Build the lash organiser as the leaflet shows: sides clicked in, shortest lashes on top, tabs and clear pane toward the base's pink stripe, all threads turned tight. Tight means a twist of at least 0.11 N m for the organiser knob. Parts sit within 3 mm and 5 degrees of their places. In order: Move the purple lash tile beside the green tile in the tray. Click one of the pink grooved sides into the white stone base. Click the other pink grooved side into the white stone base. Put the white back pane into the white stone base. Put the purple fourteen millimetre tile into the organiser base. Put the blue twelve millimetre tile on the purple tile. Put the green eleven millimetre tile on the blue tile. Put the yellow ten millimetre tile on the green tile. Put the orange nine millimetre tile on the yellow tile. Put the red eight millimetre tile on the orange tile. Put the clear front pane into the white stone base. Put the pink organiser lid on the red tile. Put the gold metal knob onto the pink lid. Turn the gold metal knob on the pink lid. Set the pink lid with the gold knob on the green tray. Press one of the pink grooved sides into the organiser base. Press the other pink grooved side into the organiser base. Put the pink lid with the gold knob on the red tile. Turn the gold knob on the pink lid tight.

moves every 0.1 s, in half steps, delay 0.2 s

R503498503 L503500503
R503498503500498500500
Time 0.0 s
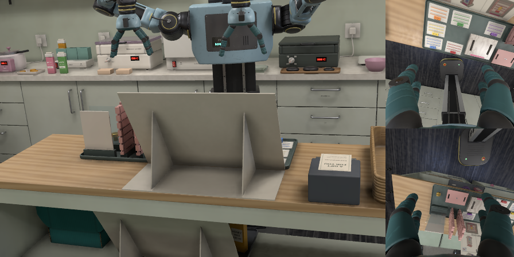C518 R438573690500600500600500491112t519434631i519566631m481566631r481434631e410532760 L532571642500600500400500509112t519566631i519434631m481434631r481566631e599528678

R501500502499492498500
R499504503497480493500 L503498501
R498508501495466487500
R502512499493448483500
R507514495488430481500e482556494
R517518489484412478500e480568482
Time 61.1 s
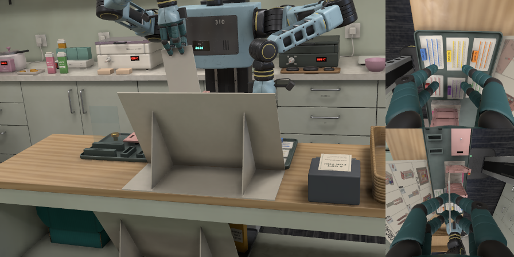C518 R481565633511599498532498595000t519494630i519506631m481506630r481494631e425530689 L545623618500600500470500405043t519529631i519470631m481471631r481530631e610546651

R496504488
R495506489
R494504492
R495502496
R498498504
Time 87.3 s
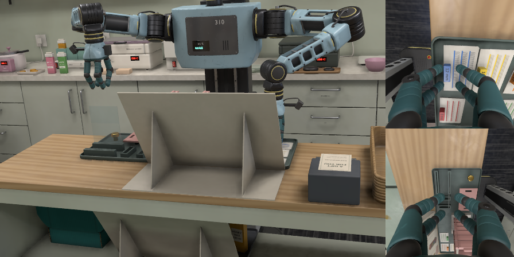C518 R416590645500600500530500595016t519484631i519516631m481516631r481483631e395544718 L554643632500600500473500404022t519518631i519481631m481481631r481519631e620558658

hold
Lt500501500
Lt500495500i500506500m500505500r500495500
hold
Lt500495500i500506500m500505500
Lt500494500i500501500m500505500r500495500
Lt500495500i500500499m500505500r500495500
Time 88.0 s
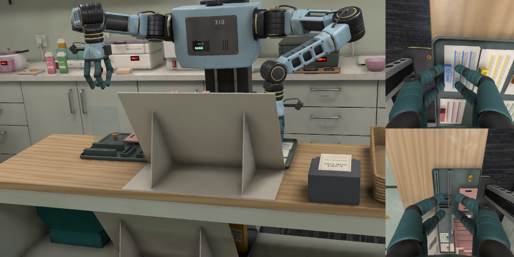C518 R416590645500600500530500595016t519484631i519516631m481516631r481483631e395544718 L554643632500600500473500404015t519515631i519484632m481485631r481516631e620558658

Lt500495500m500505500r500495500
Lt500499500m500505500r500495500
Lm500505500r500495500
Lm500505500r500495500
Lt500498499i500502499m500501499r500499499
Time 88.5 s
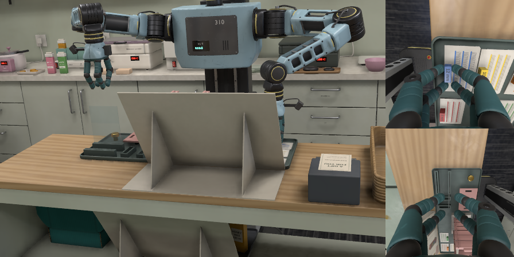C518 R416590645500600500530500595016t519484631i519516631m481516631r481483631e395544718 L554643632500600500473500404011t519510631i519483631m481492631r481508631e620558658

Lt500489495i500516494m500514493r500486493
Lt500480489i500529485m500527482r500474482
L500496503t500475485i500537477m500534475r500466475
L494480509
L485464520r500468476
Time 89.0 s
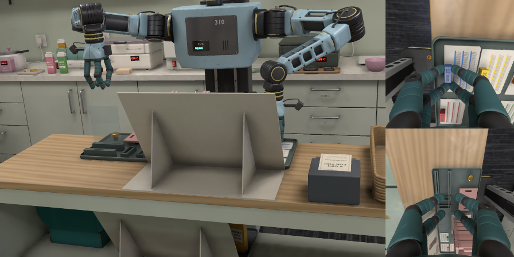C518 R416590645500600500530500595016t519484631i519516631m481516631r481483631e395544718 L554643632500600500473500404007t519508630i519485631m481495630r481505630e620558658

L464460543498502501500
L444464567497506500500i500536477
L423472582496508501500e455488458
L410476591496508501500e431482441
L397482586496506501500
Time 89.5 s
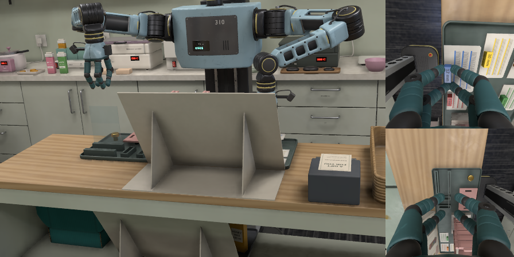C518 R416590645500600500530500595016t519484631i519516631m481516631r481483631e395544718 L544635644500600498470498405006t519508630i519485631m481495630r481505630e617557655

L388486580498506501500
L383488574498506501500
L380490569497508502500e353496442
L377490568497508502500t500478487
L378490567497508502500
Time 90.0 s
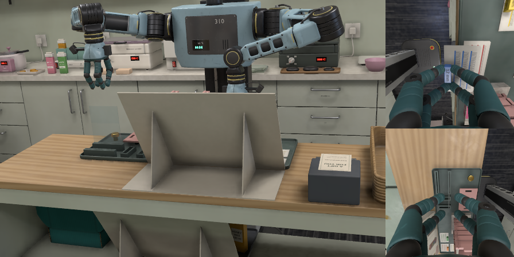C518 R416590645500600500530500595016t519484631i519516631m481516631r481483631e395544718 L522633658500600495466495406006t519508630i519485631m481495630r481505630e592555640

L388490563498506504500
L400492552498506504500
L421494527498504504500
L442494505
L468494493
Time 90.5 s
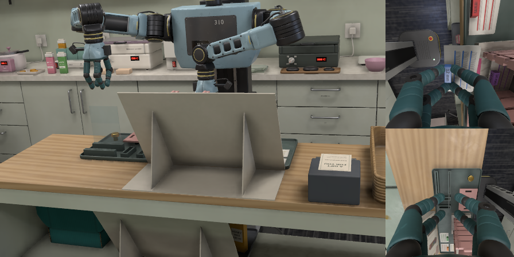C518 R416590645500600500530500595016t519484631i519516631m481516631r481483631e395544718 L499631670499600492461493408006t519508630i519485631m481495630r481505630e563556637

hold
L499498498
hold
hold
hold
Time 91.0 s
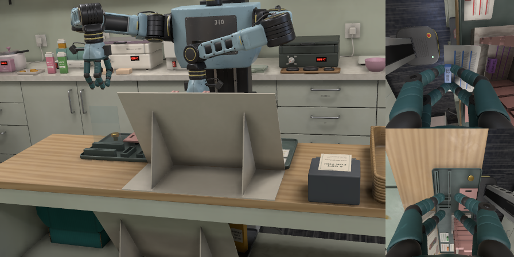C518 R416590645500600500530500595016t519484631i519516631m481516631r481483631e395544718 L494630669498600492461492408006t519508630i519485631m481495630r481505630e560556638

hold
L500498490501502502500
L499498481502502503500
L497498475i500536476
L498498477
L501498484500500503500
L506498488
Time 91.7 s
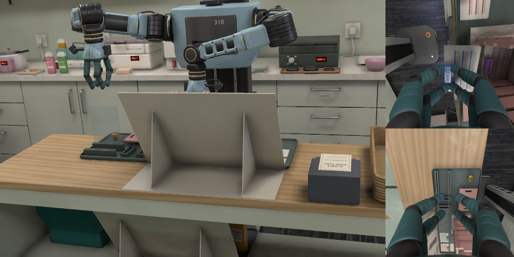C518 R416590645500600500530500595016t519484631i519516631m481516631r481483631e395544718 L494630666497600493460493408006t519508630i519485630m481495630r481505630e562556637

L506498491500496503500
L500498490500492500500
L493498490500488500500
L489500491500486500500
L491502494500488503500
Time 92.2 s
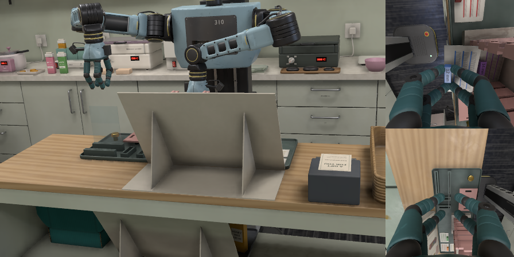C518 R416590645500600500530500595016t519484631i519516631m481516631r481483631e395544718 L493630663496600493463492407006t519508630i519485630m481495630r481505630e563556637

L494502495
L498500494
L499498491502500499500
L498494487508500497500
L496490483515500497500
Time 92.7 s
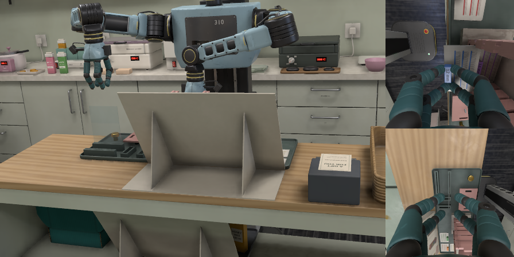C518 R416590645500600500530500595016t519484631i519516631m481516631r481483631e395544718 L491630661496600493469492405006t519508630i519485630m481495630r481505630e563557637

L498490487515500497500
hold
Lt499478488i501537475
hold
hold
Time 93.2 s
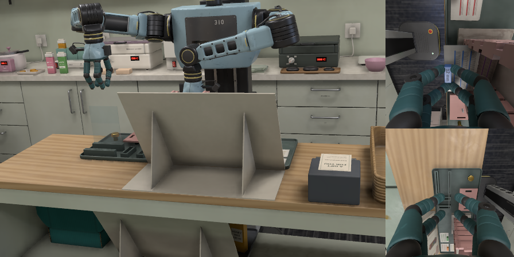C518 R416590645500600500530500595016t519484631i519516631m481516631r481483631e395544718 L491629659498600501469501405006t519508630i519485630m481495630r481505630e563557637

hold
hold
L499498496503502500500
L499496491506502501500
L496496483
L495498479
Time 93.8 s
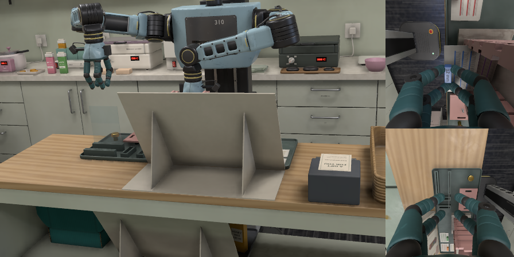C518 R416590645500600500530500595016t519484631i519516631m481516631r481483631e395544718 L490629658498600502468502405006t519508630i519485630m481495630r481505630e564558637

L496498483
hold
hold
hold
Lt500483491i500529483m500525483r500475483
